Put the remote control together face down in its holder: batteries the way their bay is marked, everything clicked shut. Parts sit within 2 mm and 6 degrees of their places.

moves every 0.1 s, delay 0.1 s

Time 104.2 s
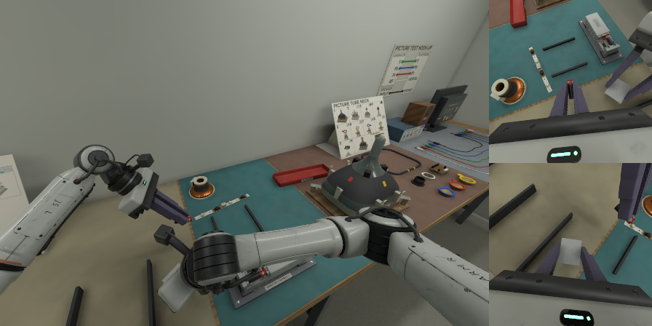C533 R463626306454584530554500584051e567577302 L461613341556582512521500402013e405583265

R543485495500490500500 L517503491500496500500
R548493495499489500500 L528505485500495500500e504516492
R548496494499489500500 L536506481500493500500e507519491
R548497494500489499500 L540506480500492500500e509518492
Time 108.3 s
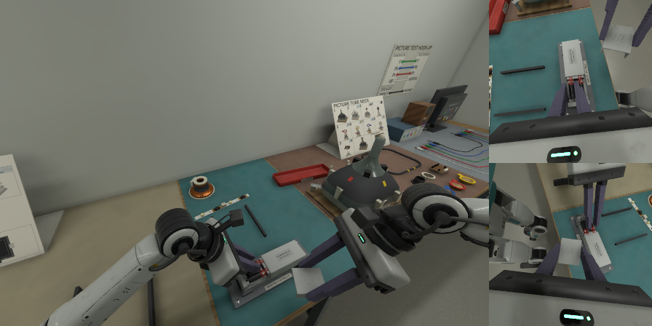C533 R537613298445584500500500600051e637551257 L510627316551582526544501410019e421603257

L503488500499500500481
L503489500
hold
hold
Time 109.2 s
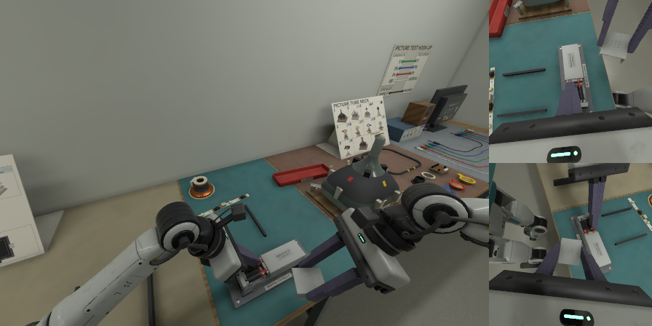C533 R537613298445584500500500600051e637551257 L511624316552582525544500410000e421602259

L498511500499499501500
L497515499498499502500
L496518498497499503500
L495518498
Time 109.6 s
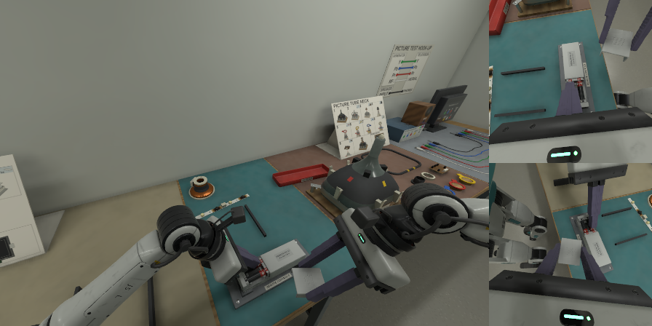C533 R537613298445584500500500600051e637551258 L511625316551582525545500411000e421602259

L495519498497500504500
hold
hold
R497502502500496499500 L497510498498500502500
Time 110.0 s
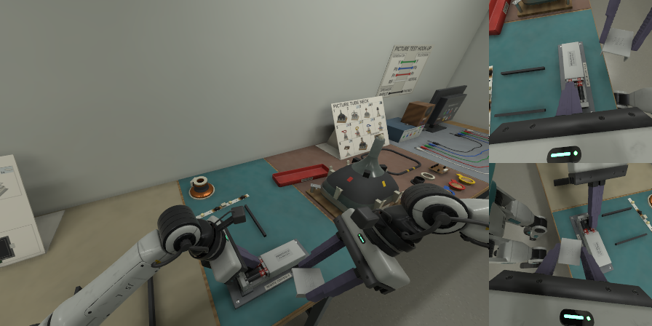C533 R537613298445584500500499600051e637551258 L511625316551582525544500410000e421602259

R493504504500491499500 L497500498499500501500
R488506505499486500500 L494483496500500501500e499496503
R486507505500483500500 L490466495501500500540e497491507
R486507505501482500500 L483461492500501500540e490488507
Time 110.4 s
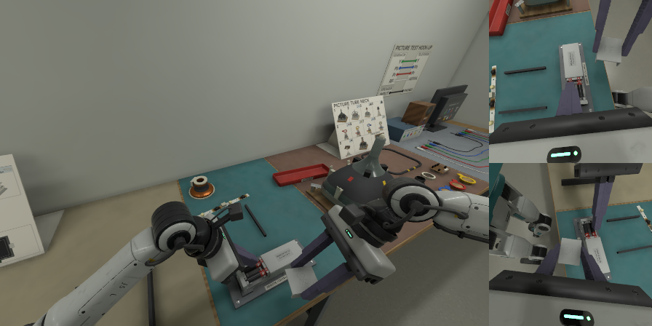C533 R532616300447584489480500598051e632556267 L509618314551582526545500410000e420600260

R487507505500482500500e482508528 L476465488500501500540
R489506504500485500500 L473468487500500500540
R492505503501490500500 L474470487499500500540
R496503501500495500500 L479476489499500500524
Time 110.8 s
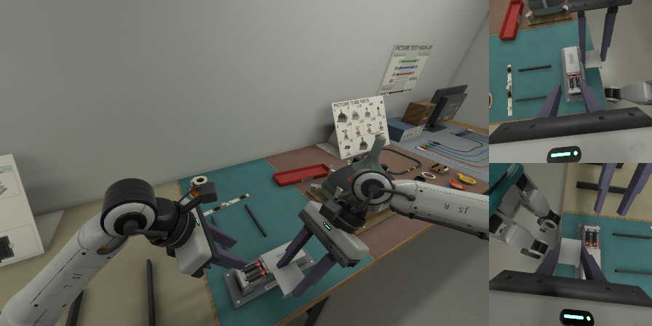C533 R527618301450584477458500591051e625559277 L497603309552582526544500410067e413595261

L485484492
L492492497
L498498499
hold
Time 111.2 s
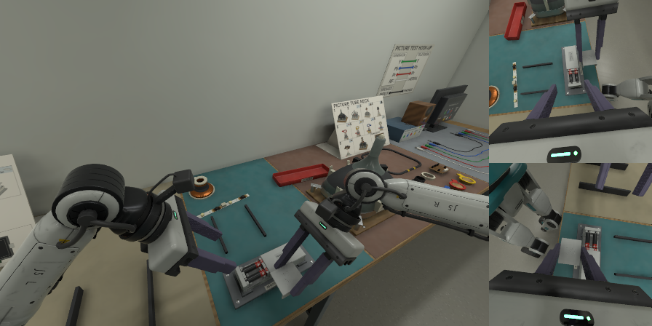C533 R527618301451584477457500590051e624559278 L493599307552582525544500410070e410593261

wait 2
R489502506501500499500
R477503512502499497500
R467504517502499495500
R462506520503500495500
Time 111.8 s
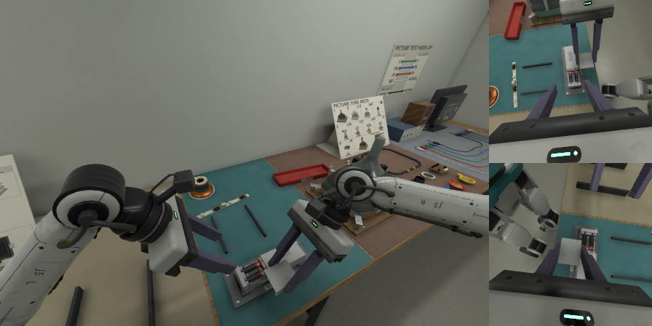C533 R522619304453585477456500590051e620561283 L493599307551582525544500410070e410593261

R469511515502500496500
R480513509502500498500
R490509504
R495504500
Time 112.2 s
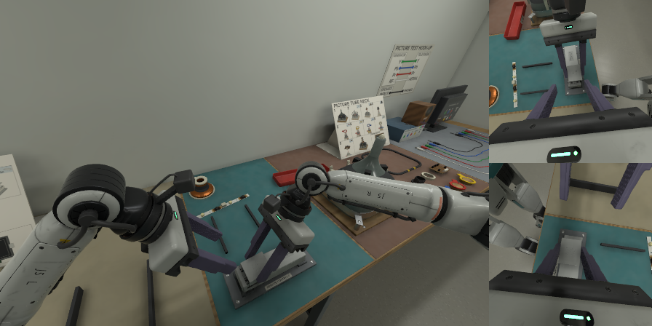C533 R508624311458589479456500590051e605564294 L493599307551582525544500410070e410593261

R497502499500501501500
R498504498499500503500
R499506499497499505500
R500508500496499507500
